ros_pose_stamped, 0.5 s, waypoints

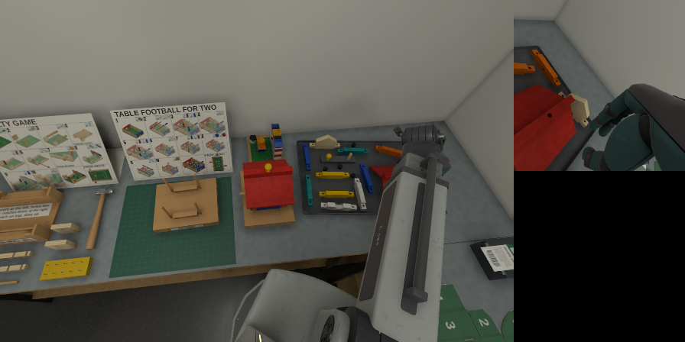R 635 -78 210, -9 -13 -99, 68 -73 3, 23, tips 16 28 122, 23 66 123, 6 66 123, -9 32 78, -18 32 70. Base. Head 29 59. Camera 13 204 896, 45 25 -86, 48 -88 0
pose: {position: {x: 0.6348, y: -0.0782, z: 0.2100}, orientation: {x: 0.929, y: 0.363, z: -0.063, w: 0.043}}
gripper: {position: 0.0235}
thumb: {thumb_x: 0.0155, thumb_y: 0.0278, thumb_z: 0.1224}
index: {index_x: 0.0232, index_y: 0.0663, index_z: 0.1233}
middle: {middle_x: 0.0064, middle_y: 0.0663, middle_z: 0.1230}
ring: {ring_x: -0.0087, ring_y: 0.0316, ring_z: 0.0784}
little: {little_x: -0.0181, little_y: 0.0319, little_z: 0.0703}
base: {forward: 0.0000, left: 0.0000, turn_left: 0.000}
head: {pan: 0.503, tilt: 1.029}

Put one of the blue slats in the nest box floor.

pose: {position: {x: 0.6987, y: 0.0433, z: 0.1278}, orientation: {x: 0.957, y: 0.283, z: 0.020, w: 0.065}}
gripper: {position: 0.0233}
thumb: {thumb_x: 0.0154, thumb_y: 0.0280, thumb_z: 0.1224}
index: {index_x: 0.0233, index_y: 0.0662, index_z: 0.1233}
middle: {middle_x: 0.0065, middle_y: 0.0663, middle_z: 0.1231}
ring: {ring_x: -0.0085, ring_y: 0.0317, ring_z: 0.0783}
little: {little_x: -0.0175, little_y: 0.0321, little_z: 0.0705}
base: {forward: 0.0000, left: -0.0001, turn_left: 0.000}
head: {pan: 0.500, tilt: 1.028}
